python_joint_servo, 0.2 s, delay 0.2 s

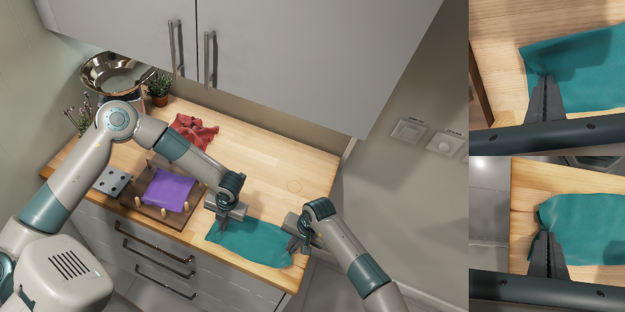R joints 109 63 -110 115 -80 80 -130, 529 -347 31, 0 11 -99, 1 99 11, 2. L joints 114 -4 -115 96 -67 64 91, 507 -116 14, 0 3 -100, 4 -100 -3, 2. Torso joints 651. Base. Camera 17 -306 1092, 57 20 -79, 41 -91 6
right.servo_j([1.908, 1.101, -1.911, 2.002, -1.388, 1.390, -2.272])
right.gripper.move(0.002)
left.servo_j([1.989, -0.061, -2.013, 1.680, -1.164, 1.123, 1.590])
left.gripper.move(0.002)
torso.move(0.651)
base.move(0.000, 0.000, 0.000)

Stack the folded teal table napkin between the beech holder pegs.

right.servo_j([1.942, 1.102, -1.884, 2.021, -1.356, 1.413, -2.261])
right.gripper.move(0.004)
left.servo_j([2.035, -0.079, -1.979, 1.621, -1.074, 1.213, 1.533])
left.gripper.move(0.004)
